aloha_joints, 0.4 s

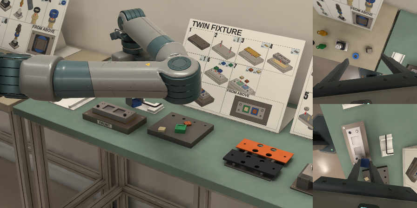R joints 68 94 -55 132 99 -99 -6, 356 -489 88, 0 0 -100, 71 -71 0, 31. L joints 114 11 -90 64 -70 104 -125, 672 37 283, 0 0 -100, 0 -100 0, 128. Torso joints 580. Camera -1098 -820 817, 88 16 -45, 17 -98 -1
[1.997, 0.188, -1.578, 1.112, -1.222, 1.816, -2.176, 1.00, 1.187, 1.643, -0.965, 2.298, 1.735, -1.721, -0.109, 0.24, 0.580]

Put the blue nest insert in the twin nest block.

[1.998, 0.189, -1.578, 1.115, -1.222, 1.816, -2.174, 1.00, 1.165, 1.545, -0.959, 2.400, 1.714, -1.714, -0.275, 0.00, 0.580]
